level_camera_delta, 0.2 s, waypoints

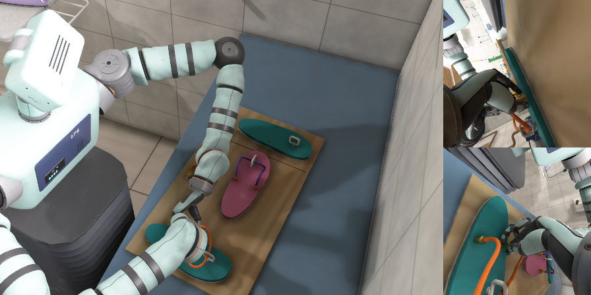R -55 1017 540, 29 95 13, -43 0 90, 0, tips 13 33 105, 14 42 105, 5 38 53. L -54 1037 544, 23 51 -83, 96 0 27, 10, tips 13 -23 105, 13 -55 105, 6 -37 62. Base. Camera 1874, 2 78 63, 100 -3 0

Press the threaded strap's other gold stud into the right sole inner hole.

R502514499500500501500t505538476i509464474m500500500 L501501499500500500500t500500500i500500500m500500500 B500500500
